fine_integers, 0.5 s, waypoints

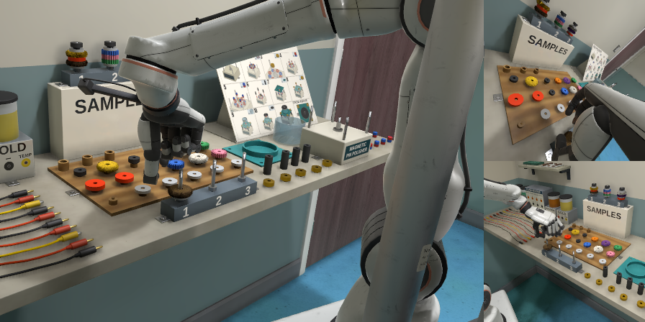R 487 229 72, 7 -4 -100, 79 -60 7, 30, tips 23 30 156, 23 102 158, 9 62 101, -14 58 89, -31 56 80. Base. Camera -360 558 463, 80 -49 -36, -49 -87 10
48662,22896,7154,27571,13695,656,3002,2263,3043,15610,2292,10196,15780,893,6154,10131,-1401,5771,8857,-3069,5610,7976,0,0,0

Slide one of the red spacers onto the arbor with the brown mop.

49192,23590,6876,27424,14195,764,3067,2221,2943,15574,2275,10199,15784,893,6138,10479,-1395,5686,9342,-2996,5608,8378,12,-9,-1
